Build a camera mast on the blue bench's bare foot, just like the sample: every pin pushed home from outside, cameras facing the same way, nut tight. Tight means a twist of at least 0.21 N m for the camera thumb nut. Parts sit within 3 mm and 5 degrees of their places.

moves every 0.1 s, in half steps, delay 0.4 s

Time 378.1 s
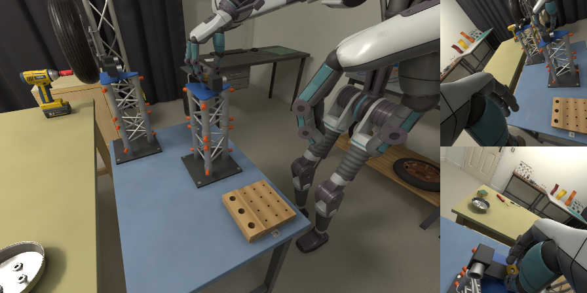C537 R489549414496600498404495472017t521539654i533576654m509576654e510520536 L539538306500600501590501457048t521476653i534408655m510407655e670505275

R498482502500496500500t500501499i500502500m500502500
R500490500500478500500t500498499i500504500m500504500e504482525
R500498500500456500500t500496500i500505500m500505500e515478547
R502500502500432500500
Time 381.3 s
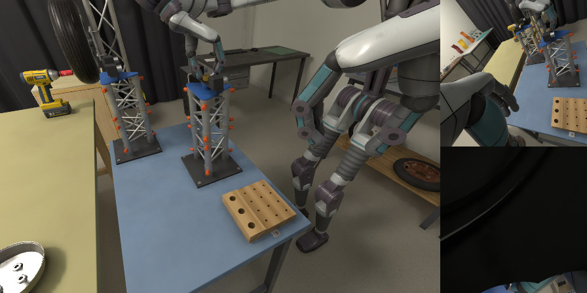C537 R488549414505600500599495489020t521537654i534578655m509578655e499504514 L538538306500600501590501457048t521476653i534408655m510407655e670505275

R502502500500530498500t502516496
R502502500500548500500t502515496m500493497e514502553
R502500502498572500500
R502500502498590500500e533500598
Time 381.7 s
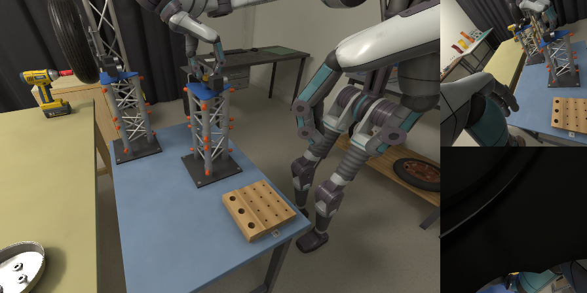C537 R489549414505600500598495483019t520538654i534577655m509578655e500505515 L539538306500600501590501457048t521476653i534408655m510407655e670505275

R500502502498598500500
R500500500498598502500
R502500498496590501500e537484587
R503500496496582499500
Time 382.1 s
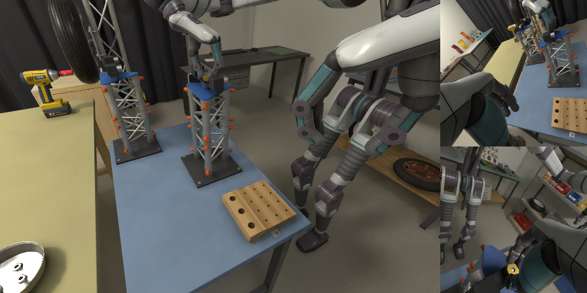C537 R489549414505600499582495443018t520539654i534577654m509578654e502505525 L539538306500600501590501457048t521476653i534408655m510407655e670505275

R500500498496576499500
R500500498496572501500
R500500498498570502500e518516525
R501500496498570502500e517556509
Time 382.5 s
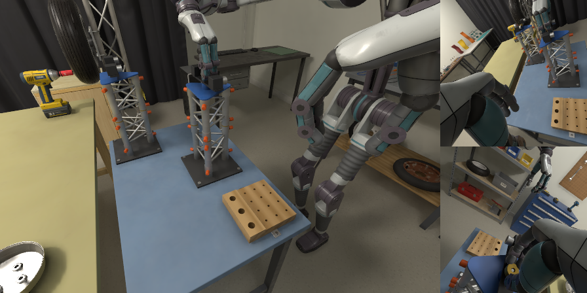C537 R489549414502600497526496404018t520538654i534577654m509578654e510503545 L539538306500600501590501457048t521476653i534408655m510407655e670505275

R500500498498574502500e511562494
R498500498500578502500
R499500496500582502500t503514497
R499500496500588502500
